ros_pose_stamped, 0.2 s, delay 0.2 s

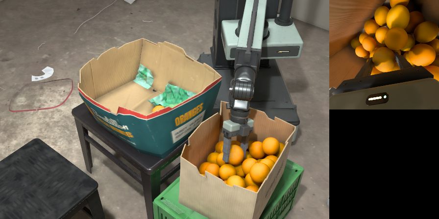R 713 -164 443, 35 -8 -93, -47 84 -25, 71. Camera 1711 -391 1563, -75 -2 -66, 0 100 -3
pose: {position: {x: 0.7133, y: -0.1638, z: 0.4433}, orientation: {x: -0.266, y: 0.947, z: -0.089, w: 0.159}}
gripper: {position: 0.0714}

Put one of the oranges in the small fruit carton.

pose: {position: {x: 0.7129, y: -0.1638, z: 0.4432}, orientation: {x: -0.266, y: 0.947, z: -0.089, w: 0.160}}
gripper: {position: 0.1031}
